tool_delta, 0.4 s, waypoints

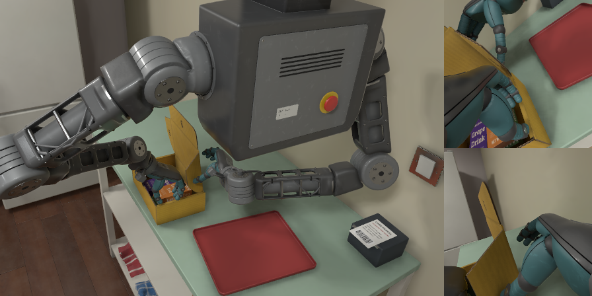R -31 696 992, -67 58 46, 29 -37 88, 88, tips 13 -6 123, 21 96 125, 4 97 125, -13 97 122. L -127 774 926, -1 100 2, -88 0 -47, 38, tips 13 -19 123, 20 -72 125, 4 -72 125, -13 -75 122. Base. Camera 865, 2 53 85, 100 -5 0

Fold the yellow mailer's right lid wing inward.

R521516511500500501496t509504501i500500500m500500500r500500500 L507501519501501501485t503489499i501505500m500501500r500500500 B500500500
